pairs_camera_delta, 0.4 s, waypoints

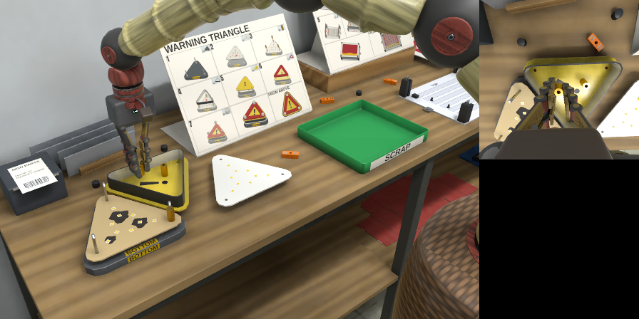R -227 13 1123, 2 84 55, 81 -33 48, 13. Base. Camera 709, -1 -83 -55

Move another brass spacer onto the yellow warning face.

position x=+2 y=+22 z=+14 rotation rx=+0.1 ry=-0.1 rz=+0.2 grip=+17 | base forward=+0 left=+1 turn_left=+0.0
